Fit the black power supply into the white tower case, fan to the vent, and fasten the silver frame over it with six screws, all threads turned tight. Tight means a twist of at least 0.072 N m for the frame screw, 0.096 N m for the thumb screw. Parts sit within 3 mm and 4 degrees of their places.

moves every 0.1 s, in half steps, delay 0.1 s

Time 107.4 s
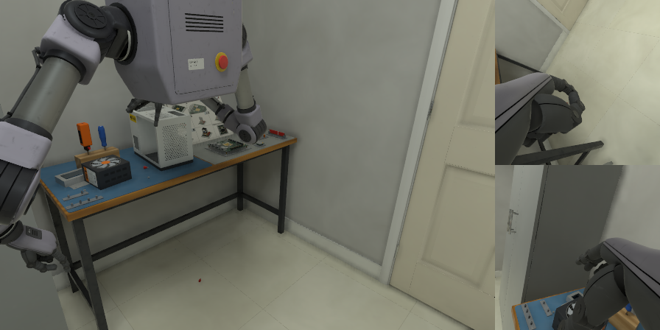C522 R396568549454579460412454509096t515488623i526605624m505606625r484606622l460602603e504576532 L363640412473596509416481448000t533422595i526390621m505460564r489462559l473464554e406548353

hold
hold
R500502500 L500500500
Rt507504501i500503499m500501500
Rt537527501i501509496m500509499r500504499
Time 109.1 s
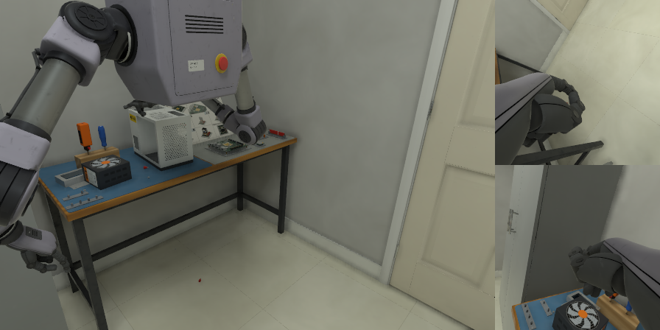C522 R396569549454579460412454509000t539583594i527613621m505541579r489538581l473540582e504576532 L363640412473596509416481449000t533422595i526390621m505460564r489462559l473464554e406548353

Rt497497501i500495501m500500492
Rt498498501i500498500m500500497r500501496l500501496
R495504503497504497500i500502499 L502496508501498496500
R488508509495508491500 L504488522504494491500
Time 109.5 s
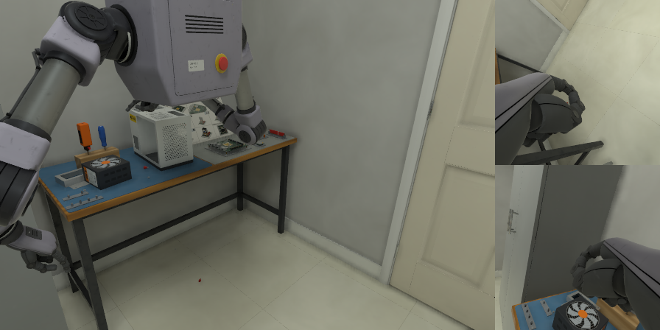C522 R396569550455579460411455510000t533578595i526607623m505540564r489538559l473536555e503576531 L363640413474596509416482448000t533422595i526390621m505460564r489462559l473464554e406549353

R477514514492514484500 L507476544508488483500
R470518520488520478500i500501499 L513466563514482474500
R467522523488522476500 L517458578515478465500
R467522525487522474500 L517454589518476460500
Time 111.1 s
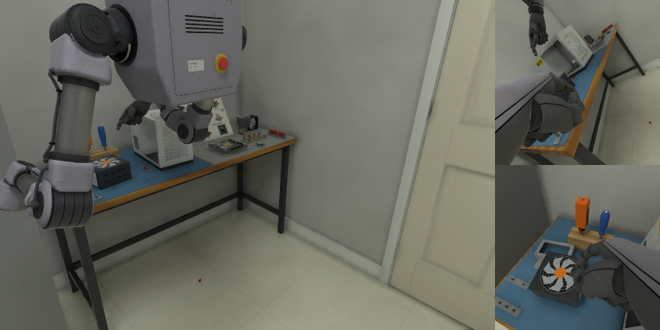C522 R371587568485583446432531566000t533578595i526610621m505540564r489538558l473536555e446571523 L352630481503591540485540410000t533422595i526390621m505460564r489462559l473464554e408578395

R465524526487522474500 L468498606508468490500
R468524527487524474500 L469494608510468489500
R468526527487524474500 L468488604511470487500
R467530525487522474500 L465484600512470482500
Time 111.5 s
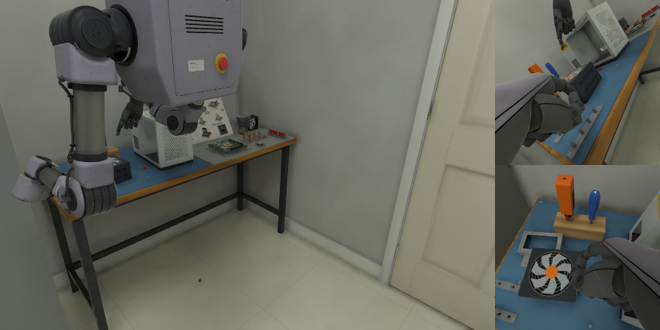C522 R364592573491579440451549572000t533578595i526610621m505540564r489538558l473536555e437564529 L345629503501588547510547412000t533422595i526390621m505460564r489462559l473464554e410581416

R469536525488520476500 L458478598515472479500
R471544524490520478500 L454474599517472477500
R480554520491516482500 L453470595518472475500
R489558511495510489500 L454468591518472475500
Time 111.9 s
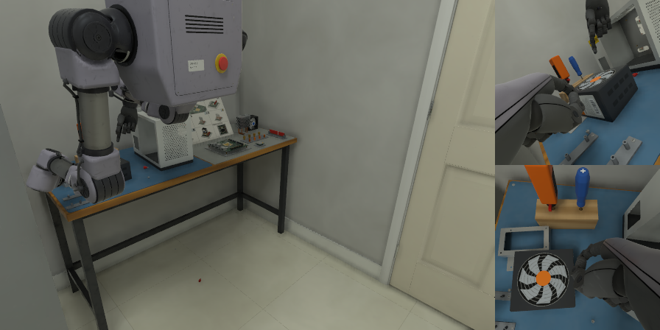C522 R358601578495575434469561573000t533578595i526610621m505540564r489538558l473536555e429556536 L336624524505582557535552422000t533422595i526390621m505460564r489462559l473464554e405580433

R497562505498506494500 L456482584518474475500
R501560502 L462508574515478479500
R500554500 L476536550509486487500
R497552497 L490560525504492493500
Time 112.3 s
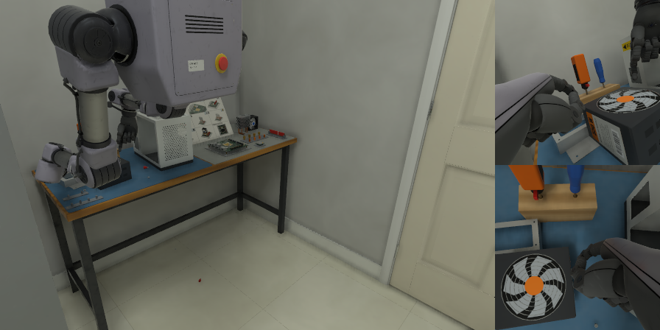C522 R358613579495575434473563573000t533578595i526610621m505540564r489538558l473536555e428554538 L328624539508574567554553435000t533422595i526390621m505460564r489462559l473464554e396575445

R494542493 L500566506
R493534489 L502562501
R494522491 L503546505
L506536509
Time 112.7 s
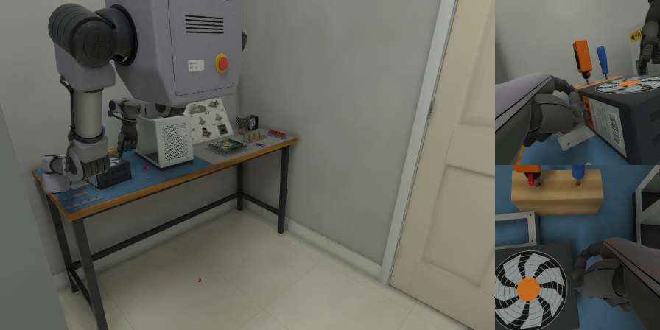C522 R357620577495575434473563573000t533578595i526610621m505540564r489538558l473536555e427553538 L328635541508573568555553436000t533422595i526390621m505460564r489462559l473464554e388572448

L506522507
hold
hold
hold
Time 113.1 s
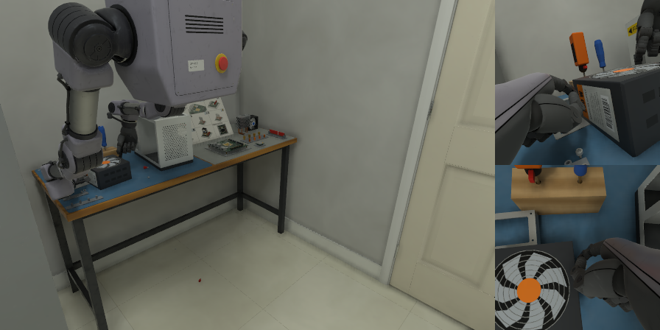C522 R357621577495575434473563573000t533578595i526610621m505540564r489538558l473536555e427553538 L329639542508573567555553436000t533422595i526390621m505460564r489462559l473464554e385570449

hold
R498500499 L503500503
R495500495 L506500507
R494500491 L506500509
R494500491 L506500509
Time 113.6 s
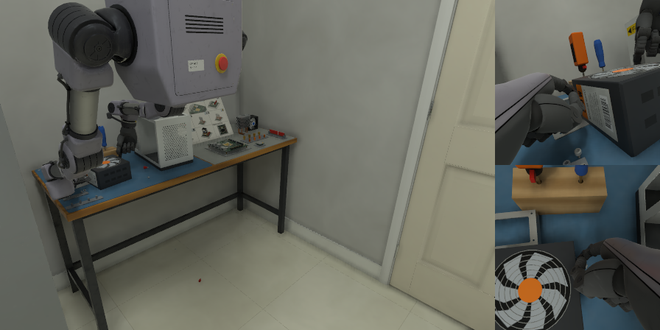C522 R356621576495575434473563573000t533578595i526610621m505540564r489538558l473536555e426553538 L330639543508573567555553436000t533422595i526390621m505460564r489462559l473464554e386570450

R496500493 L506500507
R495500495 L508500508
R494500493 L506500509
Ri500498501 L506500509
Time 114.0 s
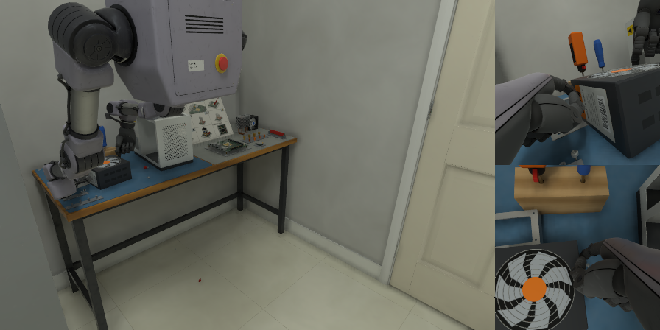C522 R355621575495575434474562574000t533578595i527613620m505540564r489538558l473536555e426553537 L330639543507573568556553436000t533422595i527389621m505460564r489462559l473464554e386570450

R495498495499498502500
R495498495 Li500501501
Ri500496502 L506500507
Ri499495502 Li500502501
Ri499494503 Li500501500
R494500491i499493503 L509500510i500500499
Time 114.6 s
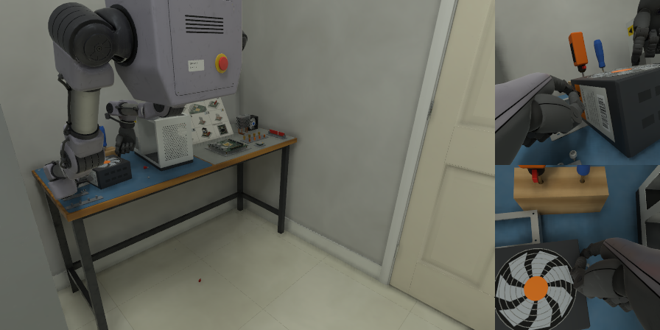C522 R355621575495575435474562574000t533578595i527613620m505540564r489538558l473536555e426553537 L330639543507573568556553437000t533422595i526390622m505460564r489462559l473464554e386570450

R491500488i499492503 L511500511i500501500
R488500485i499493503 L512500515
R487500483i499492503 L515500517
R487500481i499491504 L515500519
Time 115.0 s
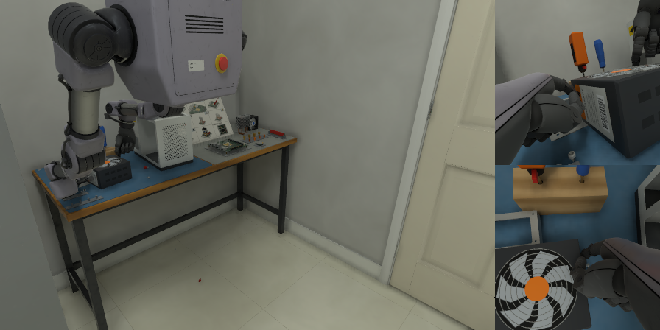C522 R355621575494576436476562575000t533578595i527615619m505540564r489538558l473536555e426553536 L330639544506573568557553438000t533422595i527389621m505460564r489462559l473464554e387571450

R487500481i499490504
Ri499489505 L515500519i500502501
Ri499487505
R488502485i498486506
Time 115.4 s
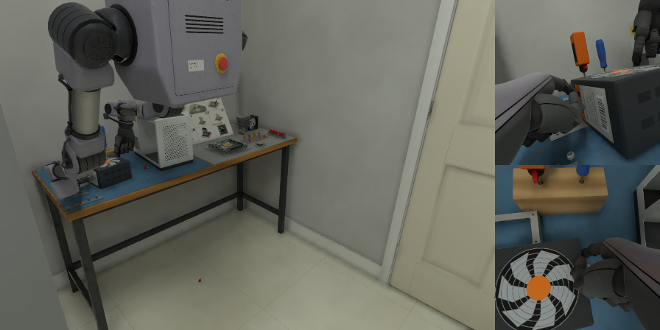C522 R354621575494577436476561576000t533578595i527617619m505540564r489538558l473536555e426553536 L330639544506573569558553439000t533422595i526389621m505460564r489462559l473464554e387571450

Ri498485506
Ri498484506
Ri498483506
R489502480 L520500520
R488500478i498482505
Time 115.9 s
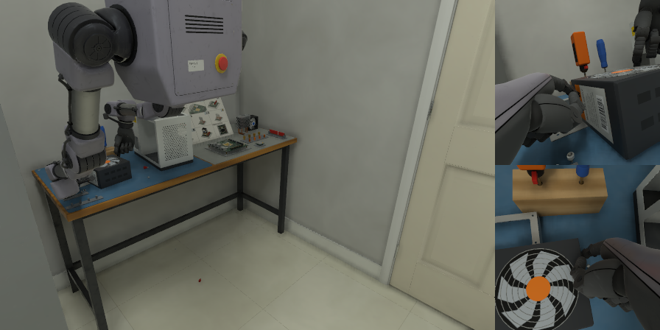C522 R354621575494577436477561576000t533578595i527616619m505540564r489538558l473536555e426553536 L330639544505573569559553439000t533422595i527389621m505460564r489462559l473464554e387571450

R488500476493492506500 L522498521
R489498476494492508500i498480506 L522496521i500503501
R493494475495490512500i498479506 L524492519499514504500
R495492472496490516500i498478506 L527488516
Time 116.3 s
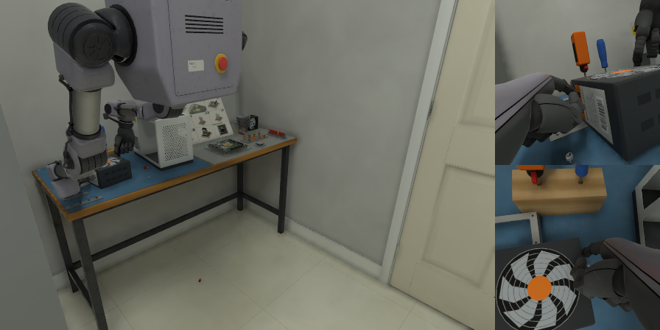C522 R355620574492577437476560576000t533578595i527618617m505540564r489538558l473536555e427555534 L331638544505572569558554439000t533422595i526391622m505460564r489462559l473464554e389571450

R496490470496490518500i498477507 L526484514501514504500
R498486469497490519500i497474508 L528484511501514504500
R500484469497488521500i497473508 L525482510502514506500i500500501
R500486469497488521500i497472508 L527484509i500499500
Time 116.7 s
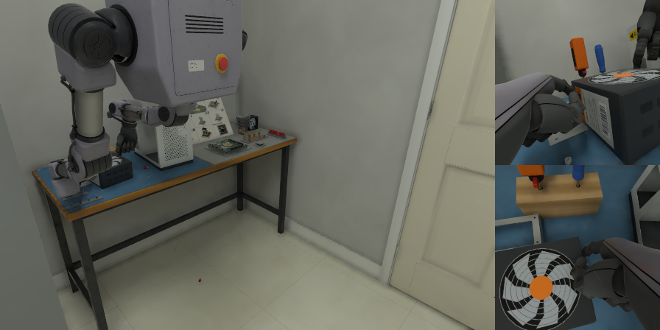C522 R358618573486578439472556578000t533578595i527619617m505540564r489538558l473536555e433562529 L333636543506571570557555439000t533422595i526392622m505460564r489462559l473464554e393574447

R498488469494488518500i497470509 L523488510499512504500
R492490471494488516500i497469509 L520492513499512504500
R487494474i497468509 L517494516
Ri497468509 Li500499499
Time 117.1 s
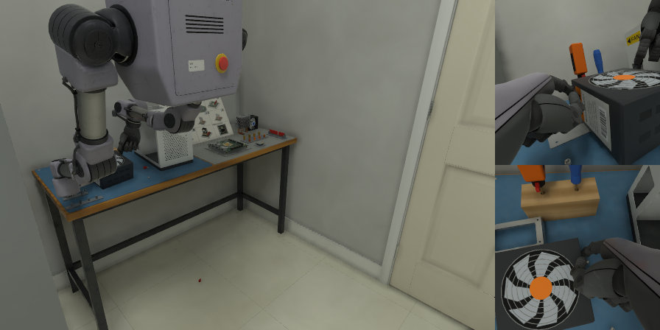C522 R360617572481577439469554578000t533578595i527618617m505540564r489538558l473536555e437566526 L334634542505570571556557440000t533422595i526391622m505460564r489462559l473464554e396575446

Ri497467509
Ri497466508 Li500498499
Ri497466508 L517498518i500498500
R485494475i497466508 L519496516
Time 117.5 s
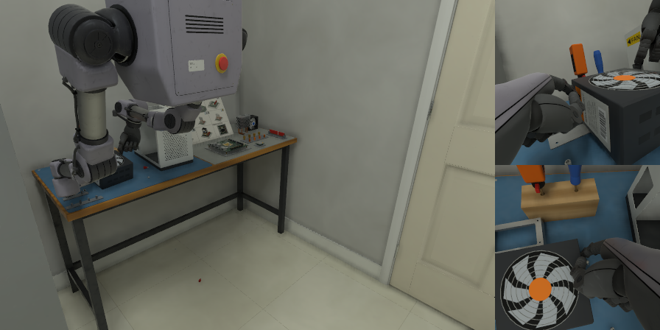C522 R360617572481577440469554579000t533578595i527616619m505540564r489538558l473536555e438566526 L334634542505570571556557440000t533422595i526390621m505460564r489462559l473464554e396575446

R488492472494486510500i497466508 L521492515499512502500i500499500
R492490469495486512500i497466507 L524490512499514504500i500499500
R493488467495488514500i497465507 L526488512499514504500
R497486464493488514500 L529486509500514506500
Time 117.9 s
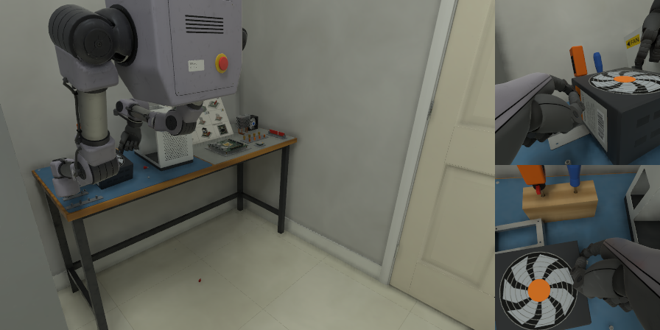C522 R361615571478577441468552579000t533578595i527614620m505540564r489538558l473536555e440568524 L335632541506569572556557440000t533422595i526389621m505460564r489462559l473464554e398576444

R500486463493486514500 L531486506502514506500
R502486460491486515500i496465506 L533484506502514506500
R503488458491486515500 L535486505502514506500
R503488458491486513500i496465506 L536486505502516506500
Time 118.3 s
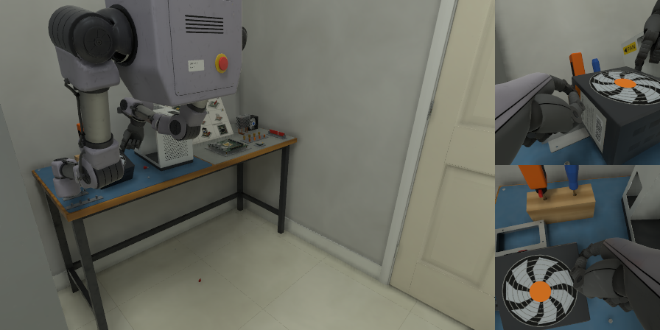C522 R365612568474576441466550580000t533578595i527613620m505540564r489538558l473536555e444571520 L338629538505567574555560442000t533422595i527388621m505460564r489462559l473464554e403578441

R505490457493486512500 L536488505
R508492459493486514500 L536490505500516506500
R510494458491486515500 L538490504500516506500
R510496458492486517500 L540492504500516508500
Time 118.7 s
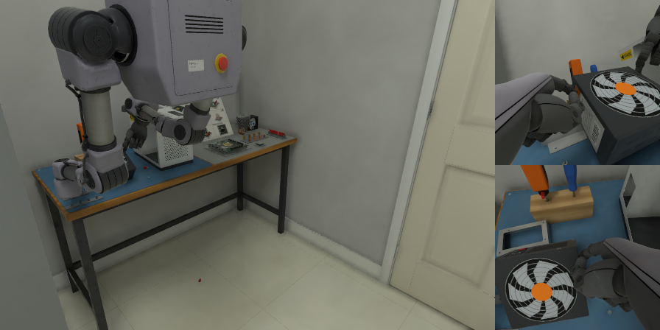C522 R370609564469575442464548580000t533578595i527612620m505540564r489538558l473536555e450574515 L343627535506564576553562443000t533422595i527386620m505460564r489462559l473464554e407579437

R510500458494484518500 L538494504500516508500i500503501
R511504458495482522500 L538496504i499506502
R511506458497482526500 L536496505498516509500
R509510463498482523500 L535498507
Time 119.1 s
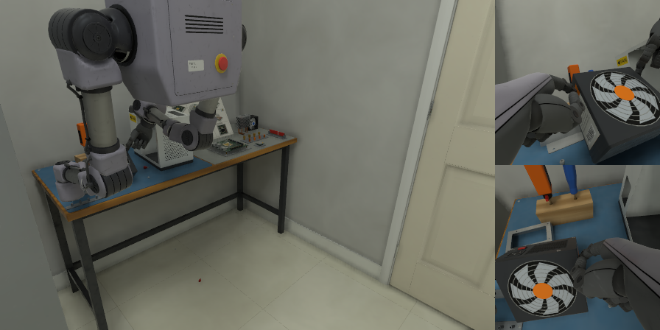C522 R374609561462573443458541581000t533578595i527613620m505540564r489538558l473536555e458578509 L346626532506562578552565444000t533422595i527385619m505460564r489462559l473464554e411580433

R503510464497482519500 L532500510496518507500i499508503
R494508470495482514500 L524502514
L520504520494516508500i499512505
Li499513505
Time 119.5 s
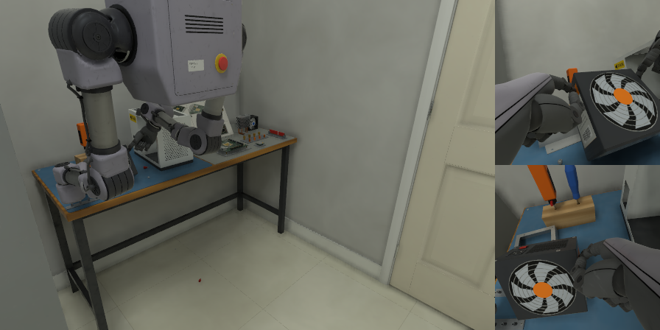C522 R376610560457571444454536581000t533578595i527612620m505540564r489538558l473536555e464579507 L348625531506561579551566445000t533422595i527383618m505460564r489462559l473464554e412581431

L520504522i499515505
Li498516506
R488502478493484504500 L522506519i498517506
Li498518506
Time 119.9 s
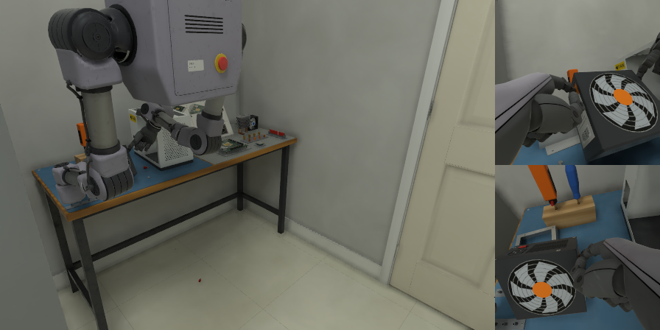C522 R376610559457571444454536581000t533578595i527612621m505540564r489538558l473536555e464579507 L347625531506560580551566446000t533422595i527383618m505460564r489462559l473464554e412581431

Li498520507
R486504479 Li498521507
Li498522507
Li498523507
Li498524507
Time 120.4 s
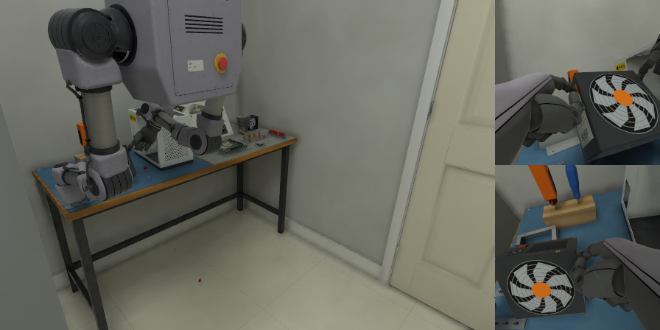C522 R376610559457571444454536581000t533578595i526611621m505540564r489538558l473536555e464579507 L347624531506560580551567446000t533422595i527383618m505460564r489462559l473464554e412581431

Li498525508
Li497526508
hold
Li498522505
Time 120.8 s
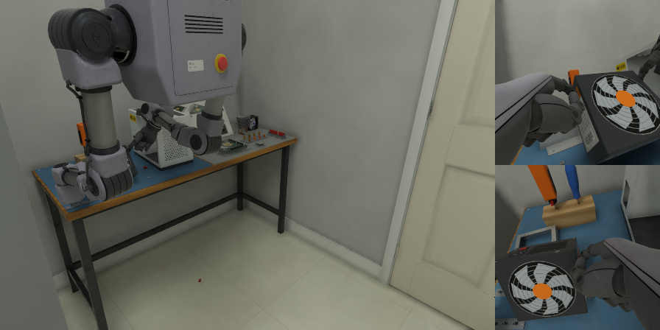C522 R377610560457571444454536581000t533578595i527611621m505540564r489538558l473536555e464579507 L347624530506560580551567446000t533422595i526393623m505460564r489462559l473464554e412581431

hold
Li498516503
R491504473494484508500 L528512519
R496506470495482512500 L533514516491516506500i499514503
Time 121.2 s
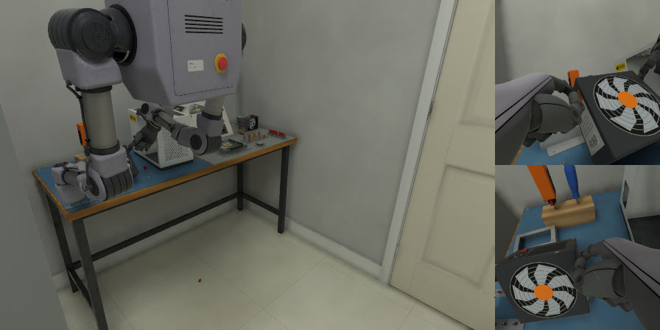C522 R377610560457571444455536581000t533578595i527611621m505540564r489538558l473536555e464579506 L347624530506560580551567446000t533422595i526394623m505460564r489462559l473464554e412581431

R504508468498480517500 L538514511
R509512464499480521500 L539516508493516506500i499514503
R513514461500480523500 L541516506494516508500i499513503
R512516460500480525500 L540518504494516508500
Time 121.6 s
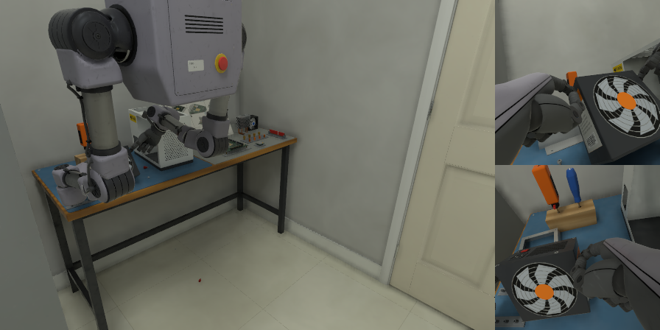C522 R382612557449568446449527582000t533578595i527611621m505540564r489538558l473536555e473581503 L351625528506558581549569447000t533422595i526392622m505460564r489462559l473464554e414581428

R510518458500480525500 L538518502494516508500
R507518457500478523500 L537518500494516508500i499514504
R505518457499478521500 L535518499
R505520457499478521500 L533518500493514506500i499514504
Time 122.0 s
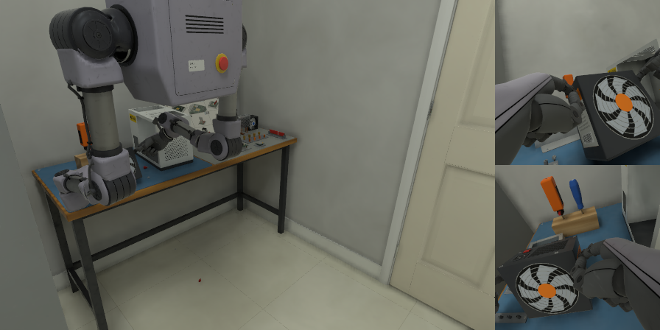C522 R386614555442563448445517582000t533578595i527614620m505540564r489538558l473536555e484581500 L355626525507557582547571447000t533422595i526391621m505460564r489462559l473464554e415581425

R504520460501478518500 L532518502494514508500i499514504
R502520460501476518500 L530520502494514508500
R500520463500476516500 L526518505i499513504
R499520465500478515500 L527518507491512506500
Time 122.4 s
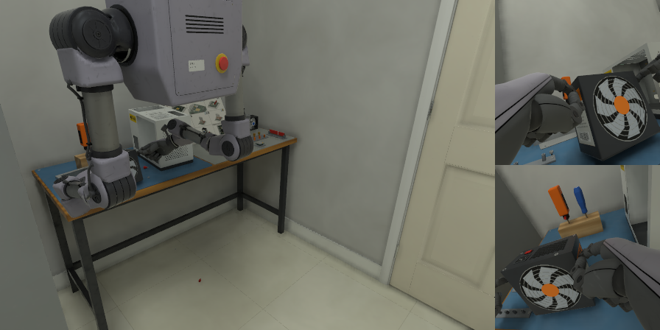C522 R390617551436557448441508580000t533578595i527614620m505540564r489538558l473536555e493581499 L359628522508555583545572448000t533422595i526394623m505460564r489462559l473464554e416582422

R496516468502478514500 L526516512493514506500i499509503
R494516470503478512500 L524514514
R492514471503478510500 L523512515493512506500i500502501
R494514470502478506500i496464507 L524512512i500501500
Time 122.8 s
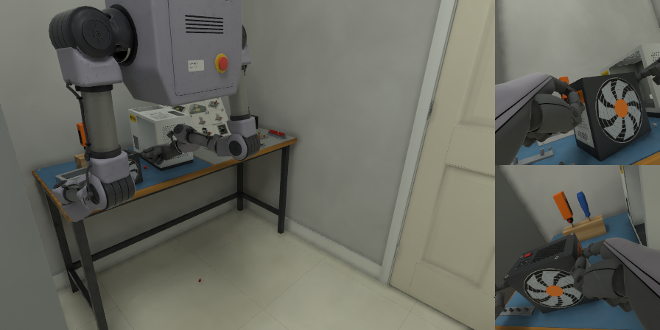C522 R392619550432552448440501580000t533578595i527616619m505540564r489538558l473536555e498580500 L361629521509554583544573448000t533422595i526398624m505460564r489462559l473464554e416582421

R494514470501478504500i496464507 L522512511i501500500
R491510473 L520510511i500501500
L516508514494510508500
Li500502501
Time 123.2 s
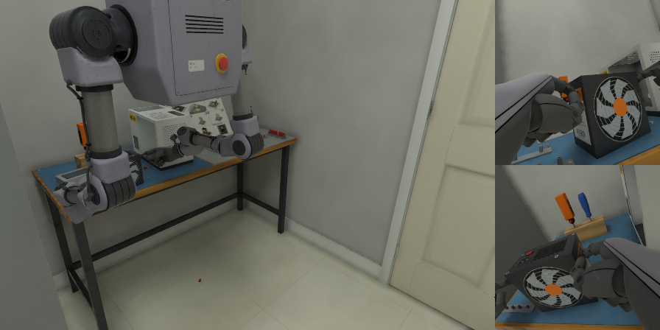C522 R394620549432551448439499579000t533578595i527615619m505540564r489538558l473536555e500580501 L362631520509554584544573448000t533422595i526394623m505460564r489462559l473464554e417582420

Li500501501
R484504477 Li500501500
R484504479 Li500501500
R487502483 L507502513
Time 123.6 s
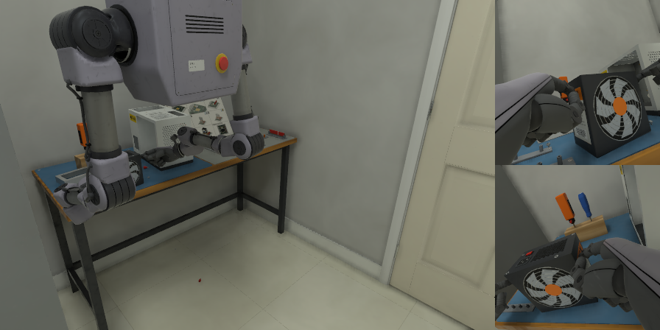C522 R394620549432551448439499579000t533578595i527614619m505540564r489538558l473536555e501580501 L362631520509554584544573448000t533422595i526393622m505460564r489462559l473464554e416582420

R493502489 L502502506i500499500
R497504497i497465506 L496502499
R503506503 L492502494i500498499
R510504506 L490502486i500497499
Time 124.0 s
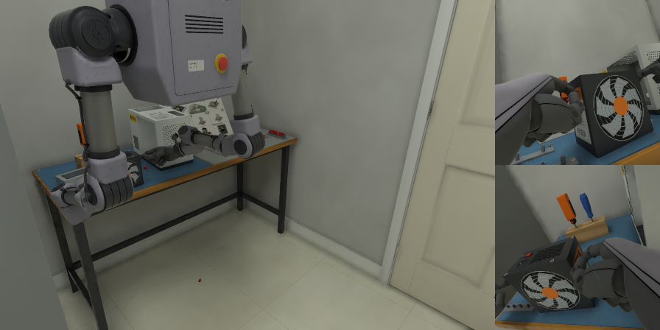C522 R395620551434551445435499576000t533578595i524587626m505540564r489538558l473536555e502580505 L360631518510555583541573446000t533422595i526393622m505460564r489462559l473464554e415582419

R513500509i499486501 L487498481495506503500i501496499
R512490515i501514499 L485490481i500498499
R513484517i502524497 L488484487
R509478512i502523496 L493480489
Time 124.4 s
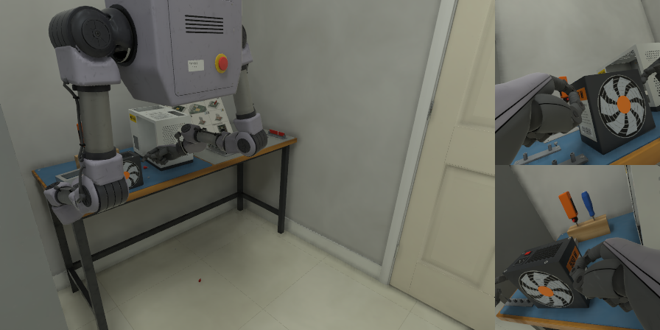C522 R397619553436551443433499574000t533578595i525596625m505540564r489538558l473536555e505579510 L358629515511557582539573444000t533422595i526390621m505460564r489462559l473464554e414581416

R508480506i501514496 L495480491
R502486501 L497484497
L498494501
hold
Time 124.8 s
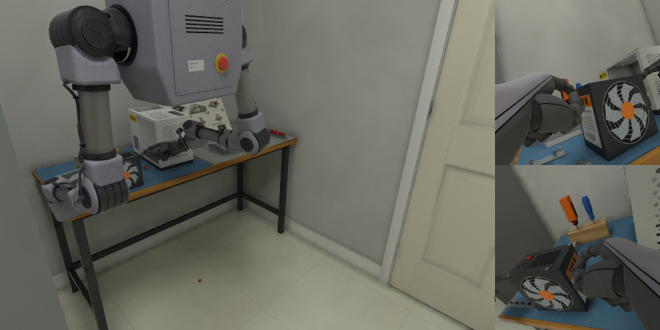C522 R398616554437551442432499574000t533578595i526610621m505540564r489538558l473536555e506579511 L357626514511557581539573444000t533422595i526390621m505460564r489462559l473464554e415581415

R500500500
hold
Lt500506508i500500501m500501504
Lt497528524i500502502m500500522r500500501
Lt491558531i500504503m500474552r500499504l500500502
Lt487572521m500441554r500498506l500499504
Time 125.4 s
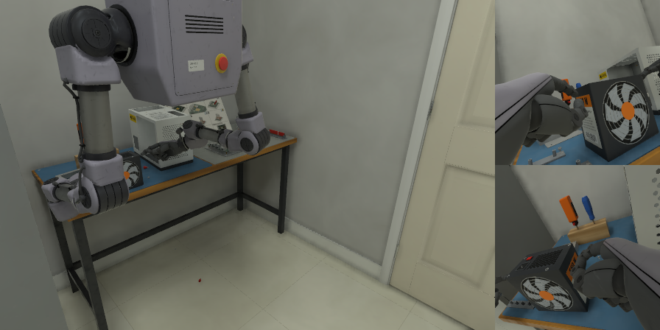C522 R398616554436551442432499574000t533578595i526610621m505540564r489538558l473536555e506579511 L357626514511557581539573444025t528461624i526392623m505451606r489462561l473464556e414581415

Lt485561505m500442534r500498506
Lt490537497i500502501m500463509l500499503
Lt495518497m500481500
hold
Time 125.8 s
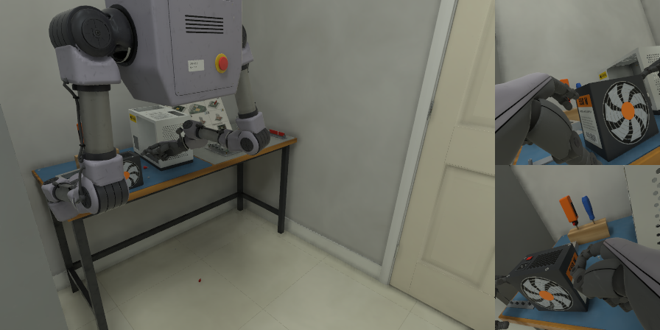C522 R398616554436551442432499574000t533578595i526610621m505540564r489538558l473536555e506579511 L357626514511557581539573444096t516510624i526394624m505399626r489460566l473463559e414581415

hold
R510496514506496498500 L500488500
R518488528514492496500 L500474500
R515462533524484496500 L501456502
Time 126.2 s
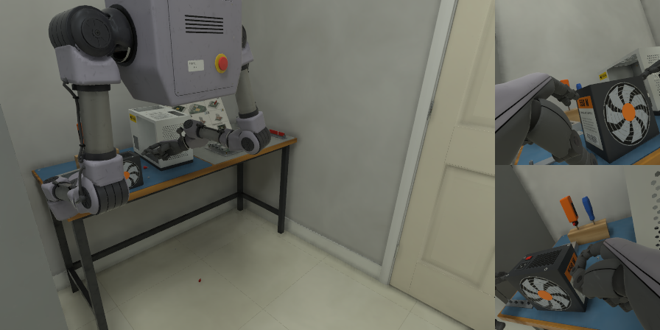C522 R400614557439556443430496571000t533578595i526610621m505540564r489538558l473536555e508578515 L357623514511557581539573443096t515513623i526395624m505393626r489460566l473463559e415581414

R503434528533476500500 L501440502
R489402511541466506500 L500418500
R478382494544462511500 L500402500
R477368477547458514500 L500390500
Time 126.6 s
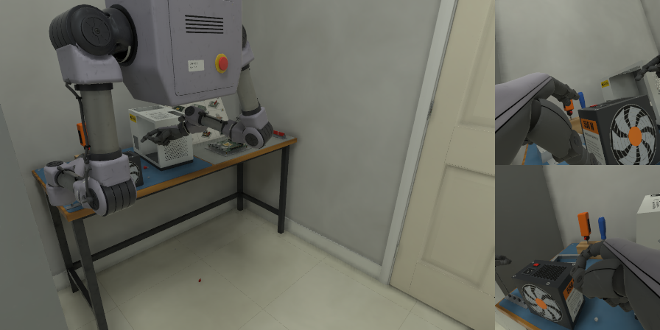C522 R398594559449569449416474548000t533578595i526610621m505540564r489538558l473536555e510576525 L357605514511557581539573443096t515513623i526395624m505393625r489460566l473463559e421581413

R481376466545460515500 L500390500
R488390462541464514500 L500388500
R493412465532470512500 L500392500
R497436472525478510500 L500398500
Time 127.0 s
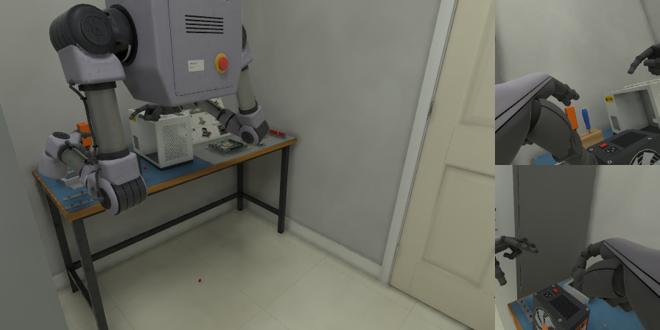C522 R396573552454578458411457517000t533578595i526610621m505540564r489538558l473536555e506576530 L357582514511558581539572443096t515513623i526395624m505393625r489460566l473463559e426581416

R501454479519484507500 L501408502
R501476487510490506500 L501428502
R499492496 L500454500
L500476500
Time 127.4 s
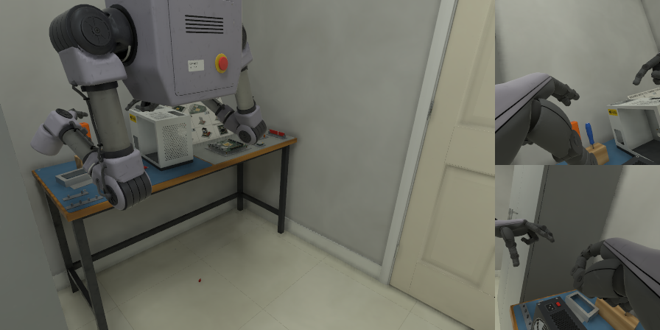C522 R396568550454579461412453509000t533578595i526610621m505540564r489538558l473536555e504576532 L357569514511557581539573443096t515513623i526395624m505393625r489460566l473463559e427581421

hold
hold
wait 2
R500498500 L500500500
R500490500e500490500 L502490499e502490501
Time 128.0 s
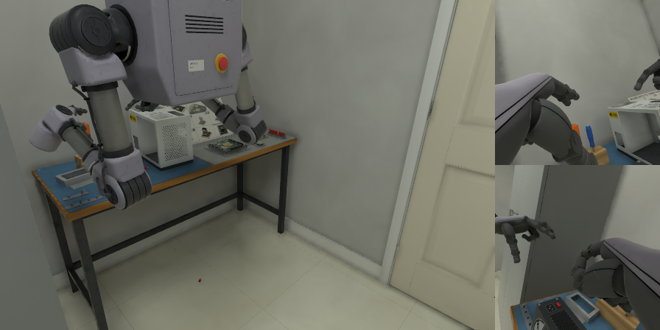C522 R396568550454579460412453509000t533578595i526610621m505540564r489538558l473536555e504576532 L357569514511557581539573444096t515513623i526395624m505393625r489460566l473463559e426581421

R500474500e500472500 L502472499e502472501
R500458500e500458500 L500458500e501458502
R500450500e501454502 L498452501e501454502
R500454500e500456500 L500454500e501456502
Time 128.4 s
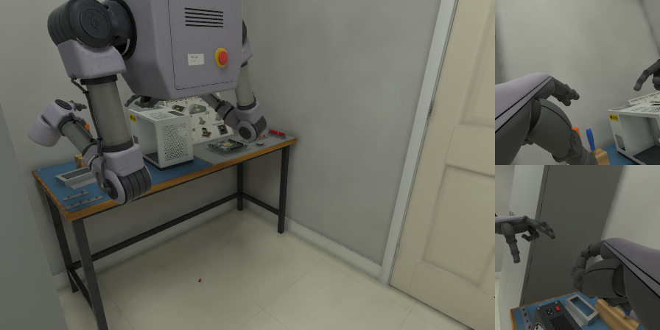C522 R396561550454579460412453509000t533578595i526610621m505540564r489538558l473536555e504569533 L357561514511557581539573444096t515513623i526395624m505393625r489460566l473463559e427574421

R500466500e501460496 L500466500e501460498
L500484500e501476498
R500496500
hold
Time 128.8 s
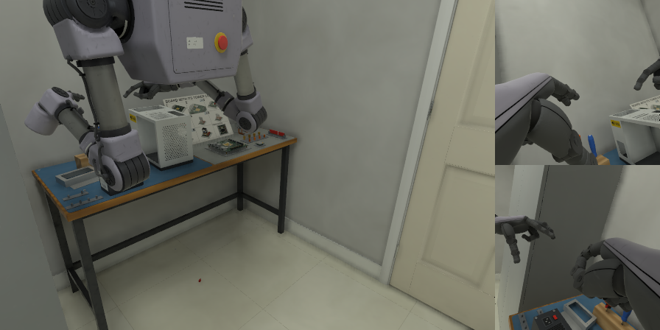C522 R396556550454579460412453509000t533578595i526610621m505540564r489538558l473536555e504563532 L357557514511557581539573443096t515513623i526395624m505393625r489460566l473463559e427568421

hold
hold
L500498500
B502496495
B507488487
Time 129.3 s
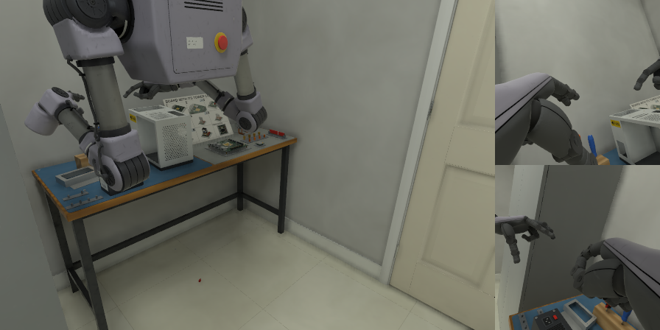C522 R396556550454579460412453509000t533578595i526610621m505540564r489538558l473536555e505563533 L357556514511557581539573443096t515513623i526395624m505393625r489460566l473463559e427569422

B512477476
B517467465
B520459456
B524452448
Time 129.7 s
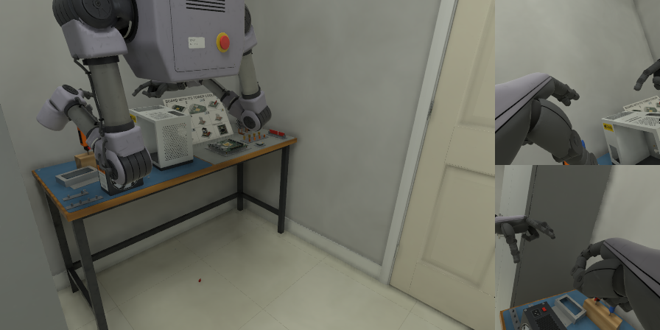C522 R408556569450579465413453517000t533578595i526610621m505540564r489538558l473536555e514563541 L366556537519557580534573440096t515513623i526395624m505393625r489460566l473463559e426569438

B526445442
B529440436
B530437433
B530435431
